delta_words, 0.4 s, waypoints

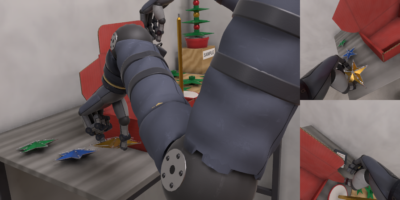R 4 102 1033, 0 100 0, -80 0 60, 18, tips 15 30 125, 21 64 126, 4 63 126, -12 64 122, -28 66 109. L -94 274 649, 9 99 -6, 81 -10 -58, 26, tips 15 -20 124, 15 -76 125, 6 -45 65, -10 -42 58, -22 -41 52. Base. Camera 1148, -2 28 96, 100 6 0

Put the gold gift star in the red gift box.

R right 0 close 1t500500500i500500499m500500500r500500500l500500500 L right 47 up 44 away 66 ccw 2 close 15t501494499i501507499m500500500r500501501l500500500 B500500500
